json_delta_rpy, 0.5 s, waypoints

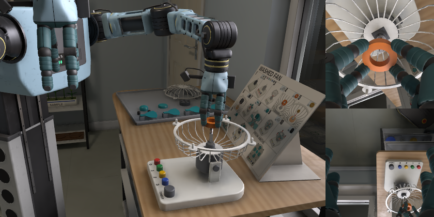R 342 -292 370, 0 0 -100, -57 82 0, 112, tips 19 -66 131, 19 66 131, -19 66 131, -19 -66 131. L 560 17 197, 0 0 -100, -5 100 0, 25, tips 19 21 130, 19 -21 131, -19 -21 131, -19 20 131. Base. Camera 673 -687 483, -32 88 -34, 94 34 1

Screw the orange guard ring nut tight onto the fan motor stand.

{"right": {"position": {"x": 0.0, "y": 0.1, "z": 0.0}, "rotation": {"roll": -0.1, "pitch": 0.0, "yaw": 0.0}, "index": {"index_x": 0.0, "index_y": -0.1, "index_z": 0.0}}, "left": {"position": {"x": -0.7, "y": 1.1, "z": -44.1}, "grip": 0.09, "thumb": {"thumb_x": -0.4, "thumb_y": -13.6, "thumb_z": -4.6}, "index": {"index_x": 2.0, "index_y": 22.0, "index_z": -9.0}, "middle": {"middle_x": 2.0, "middle_y": 23.0, "middle_z": -9.0}, "ring": {"ring_x": 2.0, "ring_y": -22.0, "ring_z": -9.0}}}
